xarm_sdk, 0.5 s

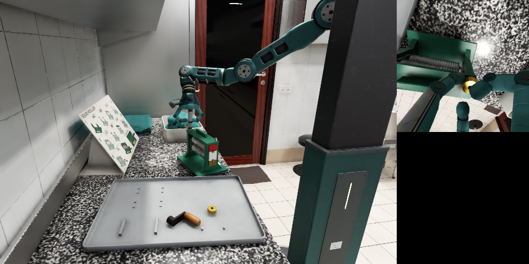R 277 470 1006, 0 0 -100, 100 -4 0, 13, tips 0 -5 155, 17 10 113, -17 10 113. Base. Camera -769 632 1358, 93 -18 -33, -19 -98 1
arm.set_servo_cartesian([276.8, 469.6, 1006.2, -179.8, -0.2, 87.9])
arm.set_gripper_position(74)
arm.move_thumb(0.0, -4.6, 155.0)
arm.move_index(17.1, 9.8, 112.8)
arm.move_middle(-17.3, 10.0, 112.8)
base.move(0.0, 0.0, 0.0)

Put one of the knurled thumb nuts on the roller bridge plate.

arm.set_servo_cartesian([289.8, 467.7, 1007.9, -180.0, -0.4, 92.7])
arm.set_gripper_position(148)
arm.move_thumb(0.0, 24.0, 134.3)
arm.move_index(17.5, 9.5, 112.0)
arm.move_middle(-17.0, 10.2, 113.6)
base.move(0.1, 0.0, 0.0)
